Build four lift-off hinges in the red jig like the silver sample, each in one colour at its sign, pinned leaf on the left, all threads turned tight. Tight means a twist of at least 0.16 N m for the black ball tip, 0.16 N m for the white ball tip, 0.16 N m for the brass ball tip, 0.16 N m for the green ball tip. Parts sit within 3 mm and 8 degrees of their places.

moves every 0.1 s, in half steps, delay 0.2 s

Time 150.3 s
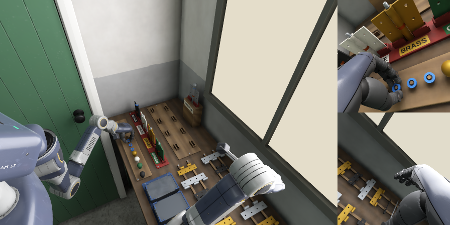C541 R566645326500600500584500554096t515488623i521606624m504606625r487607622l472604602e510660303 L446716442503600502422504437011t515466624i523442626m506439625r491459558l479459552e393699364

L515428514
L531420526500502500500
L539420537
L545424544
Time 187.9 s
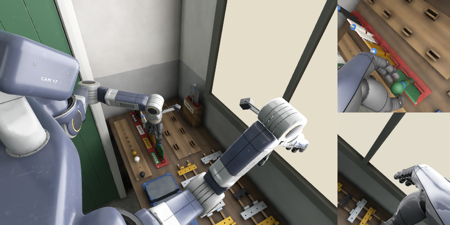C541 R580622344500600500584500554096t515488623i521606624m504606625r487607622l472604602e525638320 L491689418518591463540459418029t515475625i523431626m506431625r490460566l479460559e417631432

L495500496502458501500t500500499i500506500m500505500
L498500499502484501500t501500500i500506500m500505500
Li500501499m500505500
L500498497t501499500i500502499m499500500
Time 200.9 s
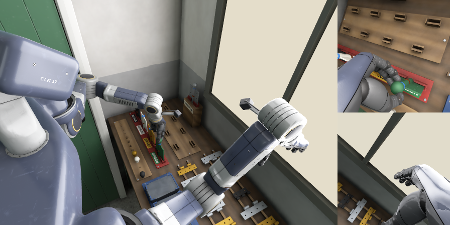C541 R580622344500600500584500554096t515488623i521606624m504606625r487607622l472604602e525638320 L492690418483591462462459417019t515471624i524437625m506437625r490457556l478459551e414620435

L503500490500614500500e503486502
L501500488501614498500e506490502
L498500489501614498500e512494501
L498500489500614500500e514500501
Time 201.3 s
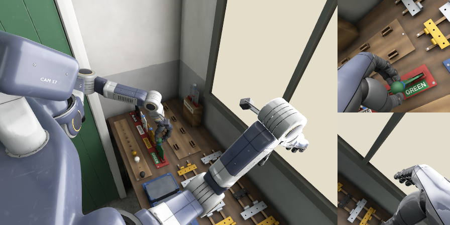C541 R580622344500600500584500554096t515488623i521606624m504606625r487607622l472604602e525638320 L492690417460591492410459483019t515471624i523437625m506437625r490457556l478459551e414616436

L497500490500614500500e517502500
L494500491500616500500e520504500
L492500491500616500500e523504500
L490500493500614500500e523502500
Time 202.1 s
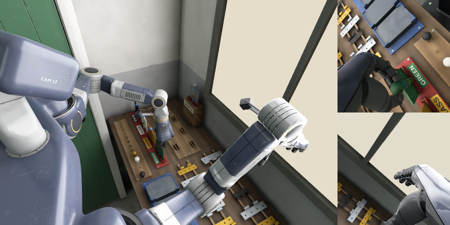C541 R580622344500600500584500554096t515488623i521606624m504606625r487607622l472604602e525638320 L491690416498591541496459591019t515471624i524437625m506437625r490457556l478459551e422616436

L494500501499560502500t500493498i500503499m500503499
L497500500499528502500t501500500i500500501m500501500
L500500500500492500500t501502500i500498500m500499500
L501500498500456500500t500503500i500497500m500497500
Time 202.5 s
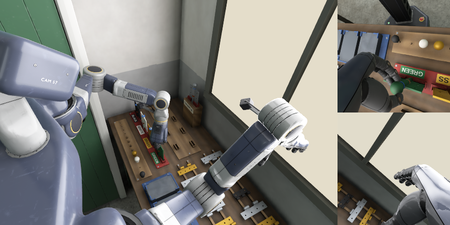C541 R580622344500600500584500554096t515488623i521606624m504606625r487607622l472604602e525638320 L491690416516592537537460584021t515472624i524436626m506436626r490457556l478459551e425614436

L504500498500426500500t500503500i500496500m500496500e490506500
L507498498501404498500t500504500i500495500m500495500r500501502l500501502
L508498499501390498500t500502500r500503503l501503503
L508498499500386500500r500501505l500502505e483504500
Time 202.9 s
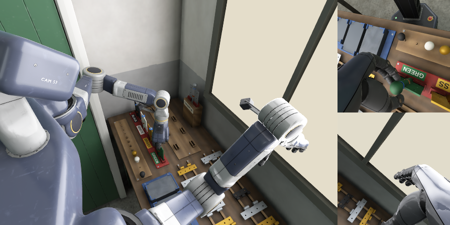C541 R580622344500600500584500554096t515488623i521606624m504606625r487607622l472604602e525638320 L491690417496591541492459591029t515476624i524432626m506432626r490457556l478459551e422616436

L507498500500386500500r500501503
L505498504500386500500r500500502l500500502e482494501
L505498504500386500500r500500502l501500502
L504498505500386500500r500500502
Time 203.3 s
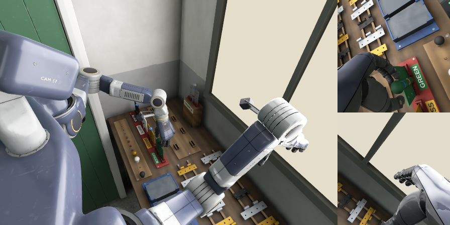C541 R580622344500600500584500554096t515488623i521606624m504606625r487607622l472604602e525638320 L492690417470591527432459561032t514477624i524430625m506430626r490459561l478461556e417616436

L501500506501386498500r500500502l501500502e488502499
L498498506501386498500r500500502l500500502
L498498506500386500500r500500502e498506499
L496498505500386500500r500500502
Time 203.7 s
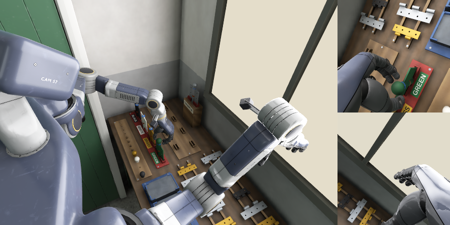C541 R580622344500600500584500554096t515488623i521606624m504606625r487607622l472604602e525638320 L492690418460591495409459489032t514477624i524430625m506430626r490459563l479461558e414616436

L495498504500386500500e507516498
L492500504500386500500r500501501
L492500501500386500500e515522496
L491498498500386500500
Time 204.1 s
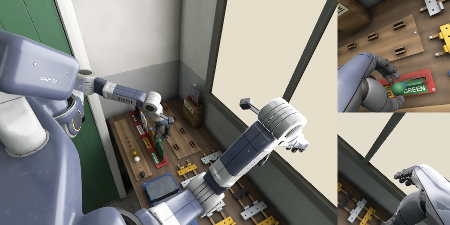C541 R580622344500600500584500554096t515488623i521606624m504606625r487607622l472604602e525638320 L492690418481591464457459420032t514477624i524430625m506430626r490459566l478461559e414620435

L490498497500386500500e520530493
L490500497500386500500e522532491
L491500496502396501500t501495500i500505500m500506500e522532491
L492500494500416500500e518530489
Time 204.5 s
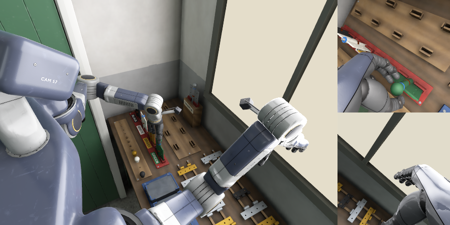C541 R580622344500600500584500554096t515488623i521606624m504606625r487607622l472604602e525638320 L491690418511591461523459412032t514477624i524430625m506430626r490460566l478461559e417626434

L496498495500444500500i500506500m500506500
L500498497500472500500t500501500i500506500m500506500
L498500499i500506500m500503500
Li500506500m500500499
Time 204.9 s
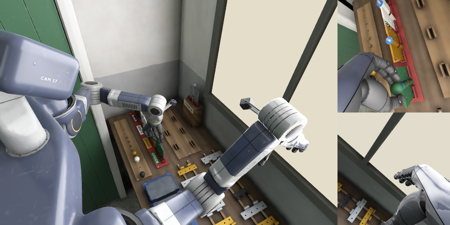C541 R580622344500600500584500554096t515488623i521606624m504606625r487607622l472604602e525638320 L491690418530591472566459437023t515474624i524437626m507436626r490460566l478461559e419631432

Li500506500m500499499
Lt501493499i499502499m500504499
Lt501488497i499503498m499507498r500500497l501499498
Lt501489498
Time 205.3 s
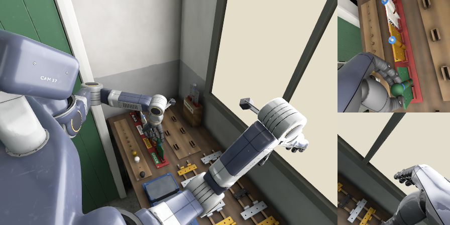C541 R580622344500600500584500554096t515488623i521606624m504606625r487607622l472604602e525638320 L491690418530591472567459437022t515476625i524441626m507437625r490460566l478461559e419631432

Li499505498r500500497l501499497
L501498496t501490498m500506498r500500497
Lr500500497l500500498
Lr500500497l500500498
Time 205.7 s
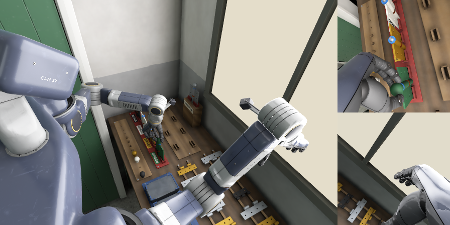C541 R580622344500600500584500554096t515488623i521606624m504606625r487607622l472604602e525638320 L491690418530591472566459437019t515474624i524440625m506439625r490460562l479460556e419631432

Lr500500497l500500498
hold
L498498496500504500500r500499498l500499498
L500498497500528500500
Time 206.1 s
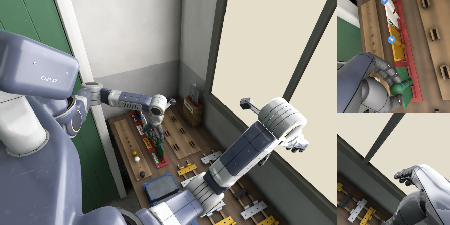C541 R580622344500600500584500554096t515488623i521606624m504606625r487607622l472604602e525638320 L491690418530591472566459437019t515474624i524440625m506439625r490460559l479460554e419631432

L503498500500558500500
L507498500500586500500r499499499l500499498e493466512
L508498499500604500500
L507498498500612500500e487462510
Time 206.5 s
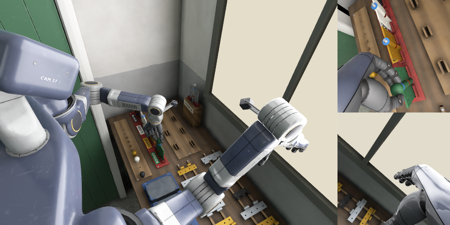C541 R580622344500600500584500554096t515488623i521606624m504606625r487607622l472604602e525638320 L491690418516591462537459417019t516474624i524440625m506439625r490459557l478459552e418627434

L507498498500614500500t499490498r500499499
L506498495501614498500e491470506
L506498492501614498500e495476504
L504498491500614500500t499488497i499506498m500507497r500499500e498480503
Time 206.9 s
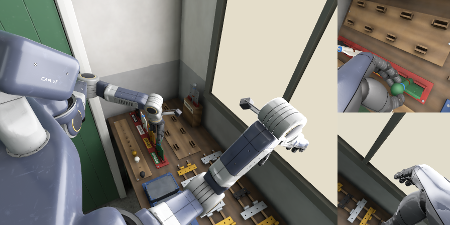C541 R580622344500600500584500554096t515488623i521606624m504606625r487607622l472604602e525638320 L492690418487591461471459414019t516474624i524440625m506439625r490458556l478458551e415620436

L504498491500614500500t499486496i499507498e503484502
L503498490501614498500m500508497e506488502
L500498490501614498500e509492502
L498498489500614500500e512496501
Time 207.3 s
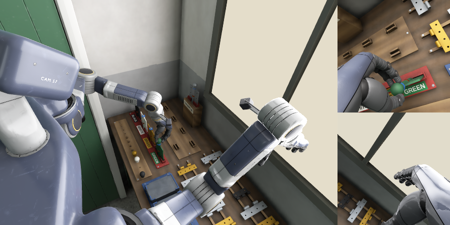C541 R580622344500600500584500554096t515488623i521606624m504606625r487607622l472604602e525638320 L492690417462591484416459465019t515473624i524440625m506439625r490457556l478458551e415616436

L496500489500614500500e517500500
L493500490500614500500e517502500
L490498493500614500500e518508499
L491500496500614500500e521508499
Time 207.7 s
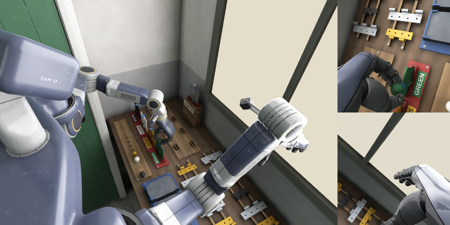C541 R580623344500600500584500554096t515488623i521606624m504606625r487607622l472604602e525638320 L492690416463591518418459540019t515473624i524440625m507439626r490457556l478458551e418615437

L491500496500614500500e526500499
L488500496500616500500e526498499
L488500499500612500500e526494499
L490498500500596500500e523492500
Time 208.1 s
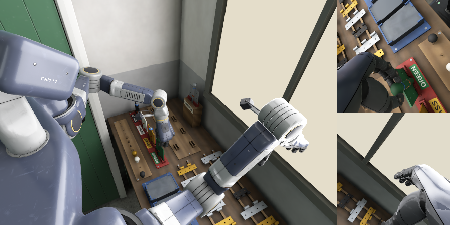C541 R580622344500600500584500554096t515488623i521606624m504606625r487607622l472604602e525638320 L491690416494591540486459590019t515473624i524440625m507439626r490457556l478458551e422615436

L492498501500574500500t499490497i499505498m500506497
L496500499500542500500t500497499i500502499m500502499
L498498499502510501500t500501500i500499500m500499500
L501498498502474501500t500502500i500497500m500498500
